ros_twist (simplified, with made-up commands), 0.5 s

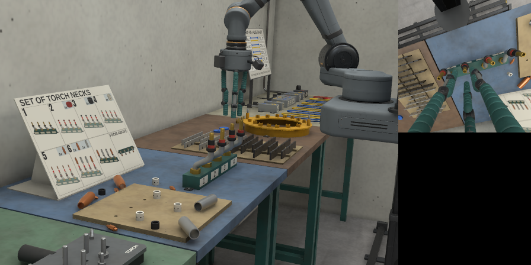R 460 19 195, 1 0 -100, -43 90 -1, 36. Base. Camera -117 1579 475, 40 -89 -21, -91 -41 3

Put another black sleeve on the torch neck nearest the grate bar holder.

twist: {linear: {x: 0.000, y: 0.000, z: 0.011}, angular: {x: 0.00, y: 0.00, z: 0.00}}
gripper: {position: 0.036}
cmd_vel: {linear: {x: 0.000, y: 0.001}, angular: {z: 0.000}}
